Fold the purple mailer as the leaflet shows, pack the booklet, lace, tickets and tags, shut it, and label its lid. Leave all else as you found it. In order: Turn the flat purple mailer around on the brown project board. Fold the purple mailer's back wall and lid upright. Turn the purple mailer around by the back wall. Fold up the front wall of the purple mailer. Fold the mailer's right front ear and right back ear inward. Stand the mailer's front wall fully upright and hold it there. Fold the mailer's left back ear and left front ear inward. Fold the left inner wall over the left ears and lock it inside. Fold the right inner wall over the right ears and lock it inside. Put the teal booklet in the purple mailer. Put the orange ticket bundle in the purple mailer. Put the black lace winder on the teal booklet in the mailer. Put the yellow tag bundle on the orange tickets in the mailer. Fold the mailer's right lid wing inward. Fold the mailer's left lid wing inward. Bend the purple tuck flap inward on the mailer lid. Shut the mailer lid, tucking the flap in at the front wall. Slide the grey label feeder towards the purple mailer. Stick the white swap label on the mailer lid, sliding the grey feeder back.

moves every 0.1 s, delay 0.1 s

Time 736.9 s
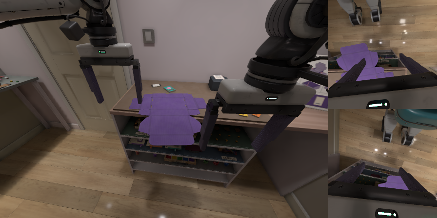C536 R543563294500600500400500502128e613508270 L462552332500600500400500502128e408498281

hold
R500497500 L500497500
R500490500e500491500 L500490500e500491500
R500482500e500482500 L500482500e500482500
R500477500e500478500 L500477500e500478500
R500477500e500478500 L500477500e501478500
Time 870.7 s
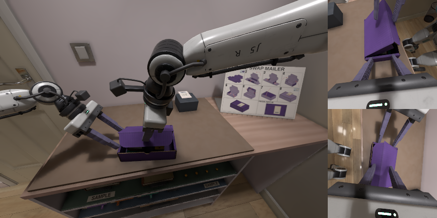C536 R484574319473594523494475597050e573494284 L456592324560580504506500400070e372532261

R498476508488500500500
R498474511493500500500
R499473513496500501496
R498471510499505502500
R498472504500510502484
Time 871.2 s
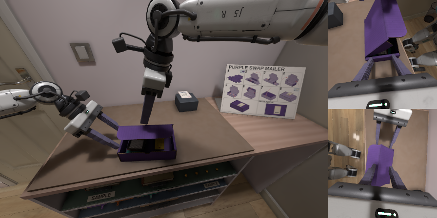C536 R484560324473596507496491600050e570498287 L456592324560580504506500400070e372532260

R497475492500518504500e504479483
R497481481499525506476
R497489474498530508500
R496498472497534509491
R495504472496535510500
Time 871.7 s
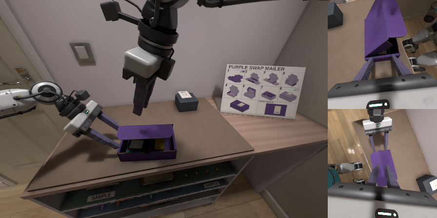C536 R482549315469593518539495592018e573487278 L456592324560580504506500400070e372532261

R494508473495535511496
R492515476495533511500e492476471
R491522480495531510487e482477470
R489529487496529509500e473481474
R488534493497525509500e468489484
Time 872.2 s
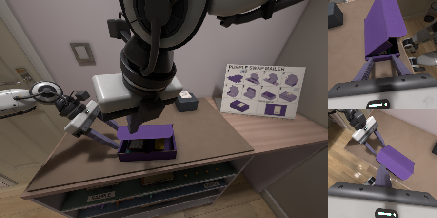C536 R478557302467589532585513552000e570474262 L456592324560580504506500400070e372532261

R489534499497520508500e470496494
R491531502496516506500e474501501
R494523503497511504500e483503505
R497515503498506503500e491504506
R498507502
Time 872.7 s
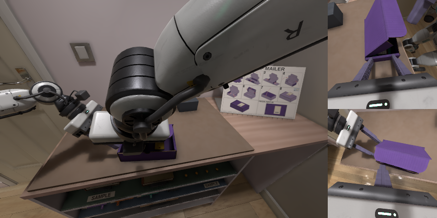C536 R474573301468587537594525523000e556472259 L456592324560580504506500400070e372532260

hold
hold
hold
R499503504499502500500
R498508508498504501500
R496514512497505502500
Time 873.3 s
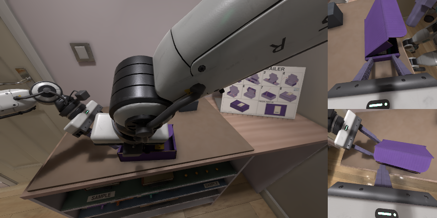C536 R473574302468587537594526521000e554473260 L456592324560580504506500400070e372532261

R495518516497506503500
R495519518497506503500
R495519518498505502500
R495519516
R495519513e489511511
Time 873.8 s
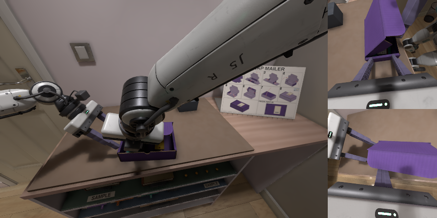C536 R471583310468588536595531510000e548477265 L456592324560580504506500400070e372532260

R496520509e492512514
R496520508e493512514
R496520506e493513513
R496519505e495513513
R497516505e497513513
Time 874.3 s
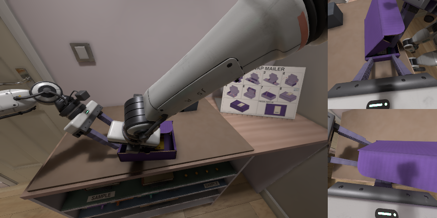C536 R468594315468588536595531509000e543484273 L456592324560580504506500400070e372532260

R497514505e500513513
R498513504e501512511
R499510503e501509508
R501507502e503506506
R503505501e505505506
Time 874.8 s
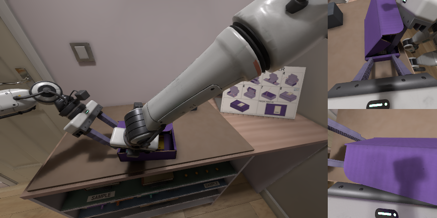C536 R467601316468587536595531509000e542490279 L456592324560580504506500400070e372532260

R505503501e508504506
R508503501e510503506
R508503500499500500500e511504506
R508503500e511504506
R508503500e511505506
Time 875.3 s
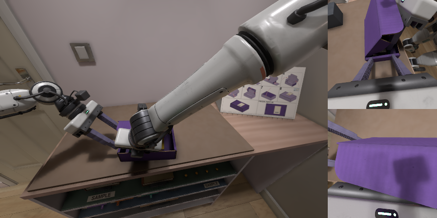C536 R470601317467587537595531509000e547492282 L456592324560580504506500400070e372532261

R507503500e510505506
R505503500
R504503501
hold
hold
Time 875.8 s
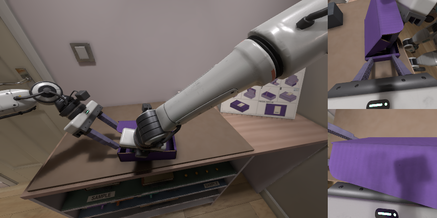C536 R473601317467587536594532509000e551494284 L456592324560580504506500400070e372532261

hold
R501502500
R501499500
R502492499
R502484497
R504477495
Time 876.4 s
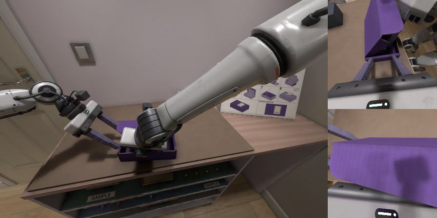C536 R473600317468587536595531509000e552493283 L456592324560580504506500400070e372532260

R507473493
R508468489501498499500
R509467484501496498500
R509466479502493497500
R508467477504489495500
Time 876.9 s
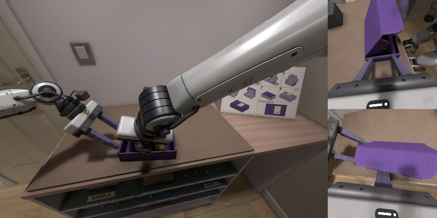C536 R477584311468587537595530512000e562485277 L456592324560580504506500400070e372532261

R507469481504483493500
R506472487504477491516
R505476495503472490500
R504478501503468488500
R504482506503465488500
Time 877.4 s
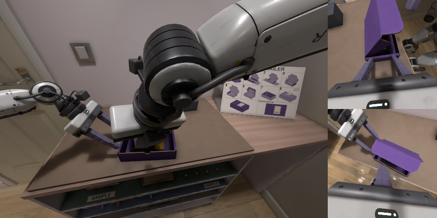C536 R481567302467589532587515547000e575484274 L456592324560580504506500400070e372532261

R503486511503464488518
R503492517504464489500e500519516
R502497521504464490517e496519516
R502501523503465492500e493520517
R501504524503468493500
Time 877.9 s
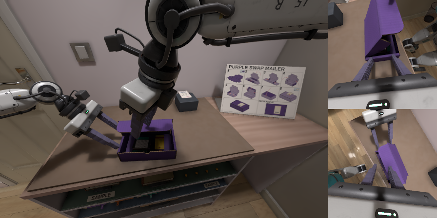C536 R483560309470594517540496592050e577494283 L456592324560580504506500400070e372532261

R501508522503474494500
R501511518503480496500
R500512511502487498500
R500513505501493499500
R500514500
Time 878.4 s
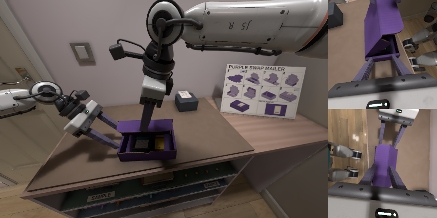C536 R484564318473596508496490599050e573503290 L456592324560580504506500400070e372532260

R500515497502500500500
R500515496503500500500
R501515495504500500500
R501517497508500500500
R500517499512501501493
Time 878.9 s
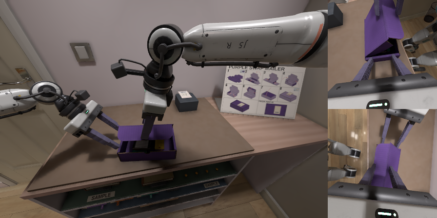C536 R484572316473596512494486599050e575505291 L456592324560580504506500400070e372532261

R500514502515500501500
R500511504517500501484
R500508505514500500500
R499505505509500500500
R499504504505500500496
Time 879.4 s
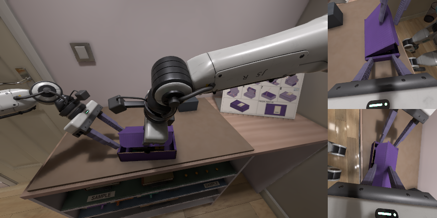C536 R484578316472589537495460592037e576500288 L456592324560580504506500400070e372532261

hold
Re498497499
hold
hold
R499502503
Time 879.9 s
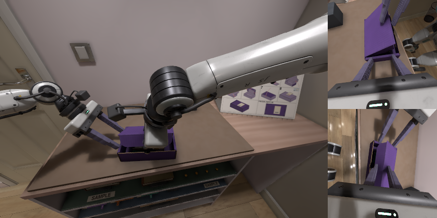C536 R484579317472587541495456590034e575498287 L456592324560580504506500400070e372532261

hold
R499504503501500500500
R500506502502500500500
R500510501502500500500
R500513500502500500500
R500513500499500500496
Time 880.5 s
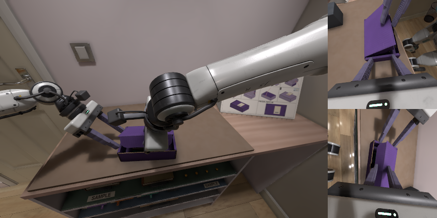C536 R484581316471586543495454588035e574498287 L456592324560580504506500400070e372532261

R500512499495500499510
R500510499488500499509
R500508499481500499515
R500507499476500499500
R500508498475500499500
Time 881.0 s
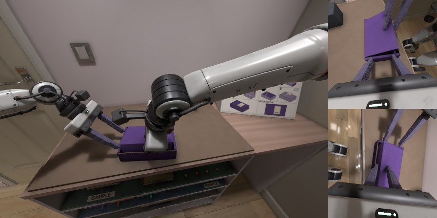C536 R484585314472591530494468594034e575503290 L456592324560580504506500400070e372532261

R499508496479500499500
R499510497485500499500
R499511498492499500500
R499510499
R499508500499500500500
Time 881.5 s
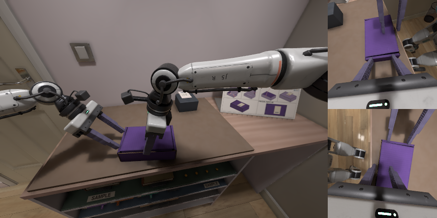C536 R484590313474597499494499600049e574514295 L456592324560580504506500400070e372532260

R500506500
hold
hold
R500497500 L499505499
R500491501499501500503 L500500499
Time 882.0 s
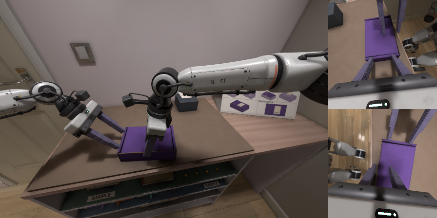C536 R484592313474597499494499600050e574515295 L456592324560580504506500400070e372532261

R504485508500504501500 L502491501501503502500
R511482515502508501521 L506482505504506501490e504490505
R522486527505516502500 L511481511509511500500
R530491539506523502529e523488489 L516485515512517500481
R535495546507526503500e523489488 L520488518515521500500
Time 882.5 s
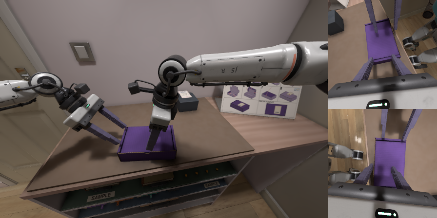C536 R489584320473596506508496600070e579511292 L458586326559581504496507400070e374529263

R537496549508528504517 L522490520516523499476
R538497549508529504500 L522491521517523499500
R539497550508529505508 L522492521517523499493
R539497551508528507500 L522492521518523499500
R538497550509527509506 L522491520518523499494
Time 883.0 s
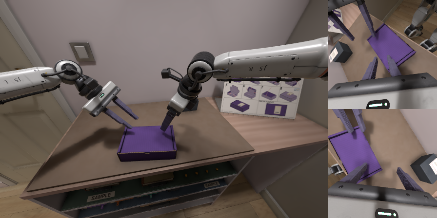C536 R509582346476591533557487581113e590508287 L470580337561579502457535417036e383528276

R538497549509526511500e513502494 L522491520518523499500
R538497550510526512509e511503496 L522491521518522499500
R537497550510526512500 L522492521518522499500
R534499547509524511500 L522491520518523499496
R527503541507519509500 L521492519517521499500
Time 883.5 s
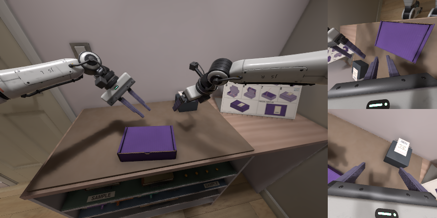C536 R530581374481579558591493541128e597511285 L482576348563578501429558459030e395530287

R519508534506513507500 L519492518516519499500
R509510524504507503500 L514495514512514499500e518497509
R501511515502503501500 L509497509508509499500e511498505
R498508508 L504497504504505499500
R499504504
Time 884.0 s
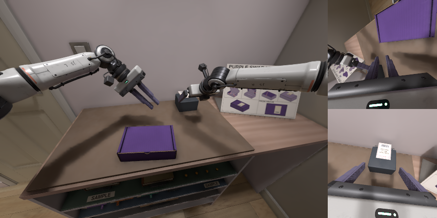C536 R538584390486572568598500520128e595517288 L490572356564577501423564497026e406529293

hold
R500500501
hold
hold
hold
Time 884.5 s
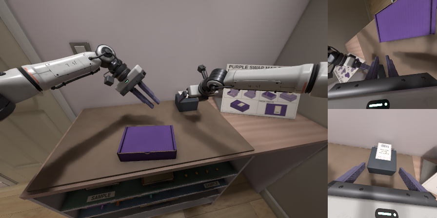C536 R538585391486572568598500519128e594518289 L491571357565576500424565499026e407530294

hold
R500500499
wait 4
R499501501
R499503503
R498506504
R498508506
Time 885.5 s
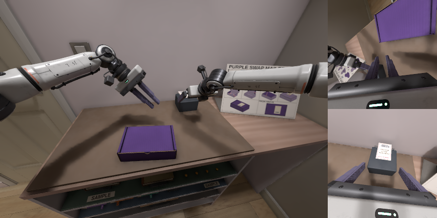C536 R538586392486572568598500519128e594518290 L491571357565576500424565499026e407530294

R498509508
R498511511
R498512512500501500500
R497514513e486508508
R497513513
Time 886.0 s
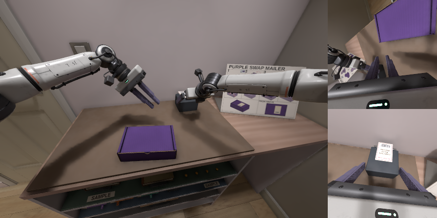C536 R537591396487572568598500519128e590522293 L491571357565576500424565499026e407530294

R499510509
R499506506
hold
hold
R500499500500500500485
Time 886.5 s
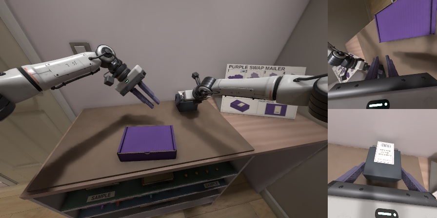C536 R536596401487572568598500519128e585526295 L491571357565576500424565499026e407530294

hold
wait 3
R499500500
hold
R499500499500499500490
R499500497
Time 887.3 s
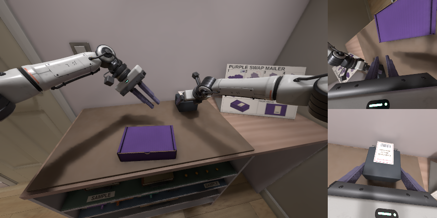C536 R536596401487572568598500519120e585526295 L491571357565576500424565499026e407530294

R498500496
R498500495
R498499494
hold
hold
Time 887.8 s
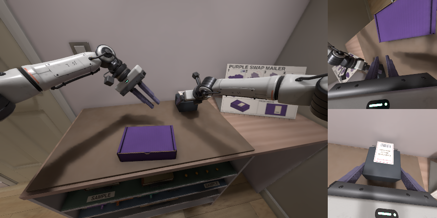C536 R536596400487572568598500519120e586525294 L491572357565576500424565499026e407530293

hold
R499499492500497500500
R499499486500494500500
R500498477500490500500
R501497470500487500500
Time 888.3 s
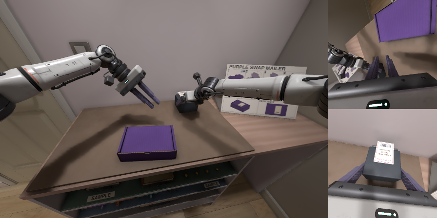C536 R536596397483572567597500524120e588525293 L491572356565576500424565499026e407530293

R501496465500484500500
R501496464500482500500
R501495465500481500500
R501494467500479501500
R500494469500479501500
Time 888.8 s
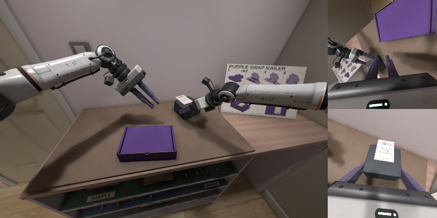C536 R537596381464572559585500553120e604525285 L491572356565576500424565499026e407530293

R498494471500479501500
R497494472500477500500
R498494474501478501500 L501500499
R498494477501478501500 L507501499
R498493478500478501500 L516502499
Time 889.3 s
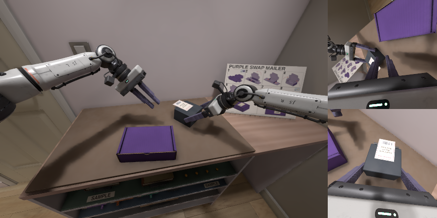C536 R538596369445572541560500580122e615534278 L491572357565576500424565499026e407530293

R497493479500476501500 L529503499
R498493482501477501500 L539505498
R498493484501477501500 L540507498
R498494485500476502500 L533508499
R498494488501478501500 L521507499
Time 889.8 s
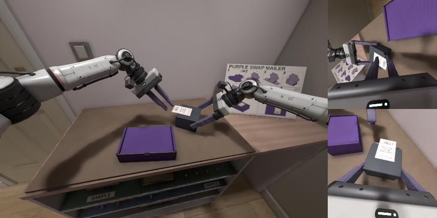C536 R538596361434573517525500597123e614541280 L509575357564576500424564499026e417531298

R498494489501480501500 L510506499
R497495490500484501500 L503504500
R497495492500488502500 L501503499
R498496493
hold
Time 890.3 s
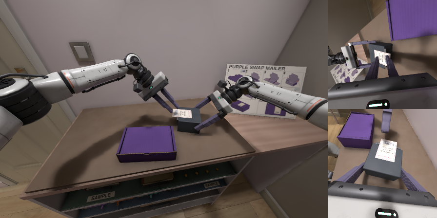C536 R538596358431573501502500600124e607543285 L513578357565576500424565499026e421532299

R499497495
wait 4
L500498499
hold
hold
hold
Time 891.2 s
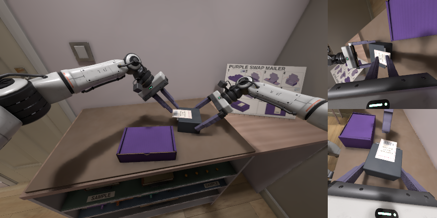C536 R538596358431572501501500600124e606543286 L513578357565576500424565499026e421532299

R499497496500498501500 L499499501500501500500
R499497497500499501500 L498499503501503500500
R499497497500502501500e505496497 L496500506501506500500
R499498498500504501500 L495502509500508500500
R499498499500506500500 L496507508500507500500
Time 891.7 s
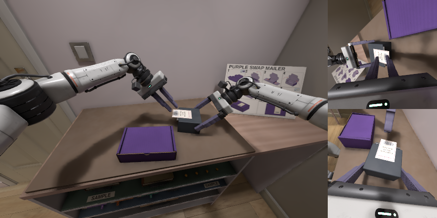C536 R538597358431572502503500600124e607543285 L512578359564576497424565504026e423533300

R500498500500507500500 L498513505500505500500
R501499500500506500500 L501517503500503500500
R502499501 L504518501
L506514499
R502499501499502500500 L507509499
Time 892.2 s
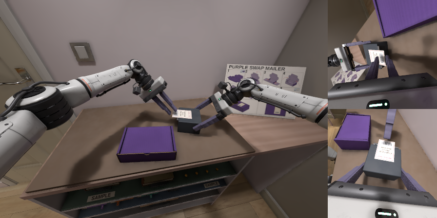C536 R538597358431572507510500599121e610542283 L512586361564576492424565509026e431538302

L509505499
L508501499
L506496499
L503492500
L502490500
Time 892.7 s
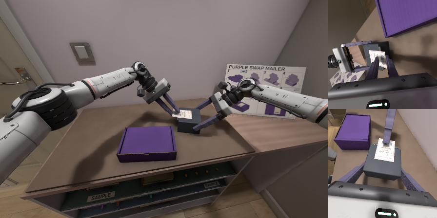C536 R538597358431572508511500599121e610542283 L516587361564576492424565509026e433539302

L501490500
L502490500
L503491500
L504495500
L504499499
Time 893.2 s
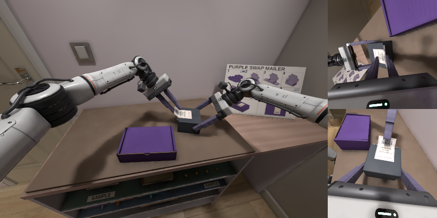C536 R538597358431572508511500599121e610542283 L517581361564576492424565509026e434536302

L503501499
hold
L501502500
L500501500
hold
